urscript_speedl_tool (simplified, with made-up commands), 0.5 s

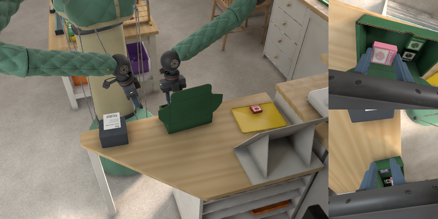R -164 882 982, 20 98 6, -30 0 95, 28. L 4 963 1061, 6 98 -20, 95 0 30, 45. Camera 1068, -3 69 72, 100 5 0

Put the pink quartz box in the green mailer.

right: speedl(in_tool([0.000, 0.000, 0.000, 0.00, 0.00, 0.00]), a=5)
right: rq_move(189)
left: speedl(in_tool([0.031, -0.012, 0.130, 0.00, 0.01, 0.00]), a=5)
left: rq_move(167)
